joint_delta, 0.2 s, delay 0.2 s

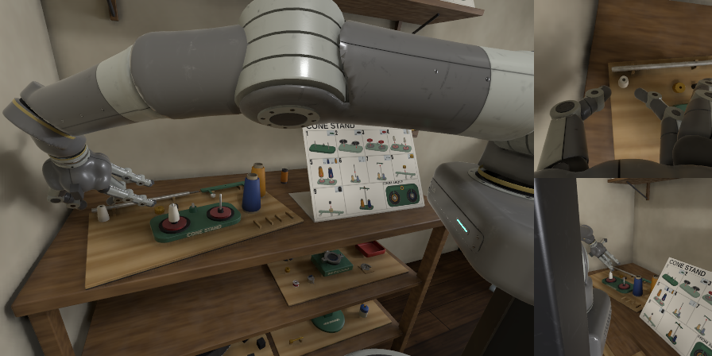R joints -33 82 -62 49 21 59 127, 886 31 862, 36 -43 -82, -76 -65 0, 39, tips 0 -32 176, 30 121 160, 0 30 178, -30 121 160. Torso joints 755. Base. Camera 347 447 1170, 24 -89 -38, -96 -28 5

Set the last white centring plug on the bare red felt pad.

R503503502499502495500501t500499500i500504496m500500500r500504496 B500500500
